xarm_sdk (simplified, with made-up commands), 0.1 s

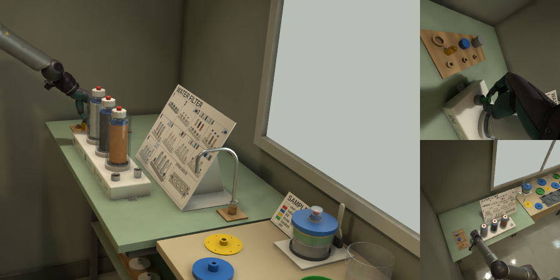R 596 203 87, 14 -40 -91, 94 33 0, 3, tips 15 33 124, 16 58 125, 6 45 63, -10 43 56, -22 42 50. Base. Camera 90 -1597 744, 46 82 -35, 89 -46 8
arm.set_servo_cartesian([595.8, 203.3, 87.0, 179.9, 24.9, 109.4])
arm.set_gripper_position(29)
arm.move_thumb(15.2, 33.1, 123.9)
arm.move_index(15.9, 57.8, 125.1)
arm.move_middle(6.5, 44.9, 62.6)
arm.move_ring(-9.9, 42.6, 56.0)
arm.move_little(-21.8, 41.7, 50.5)
base.move(0.0, 0.0, 0.0)

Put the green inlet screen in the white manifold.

arm.set_servo_cartesian([595.7, 203.3, 81.0, 179.9, 24.9, 109.4])
arm.set_gripper_position(4)
arm.move_thumb(16.1, 43.3, 121.1)
arm.move_index(17.8, 48.1, 122.3)
arm.move_middle(6.4, 44.9, 62.5)
arm.move_ring(-10.4, 42.1, 56.7)
arm.move_little(-21.4, 41.7, 50.3)
base.move(-0.1, 0.0, 0.0)
